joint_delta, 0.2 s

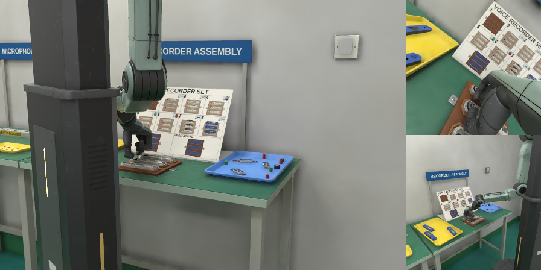R joints -74 -3 85 -33 -59 60, 287 408 29, 2 1 -100, 90 43 2, 13, tips 23 34 128, 23 78 130, 8 52 89, -13 49 79. Torso joints 831. Base. Camera -462 -854 399, 64 75 -19, 76 -65 1

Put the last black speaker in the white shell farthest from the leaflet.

R527482552519477465501t500499500i500501500m500500500r500500500 B500500500
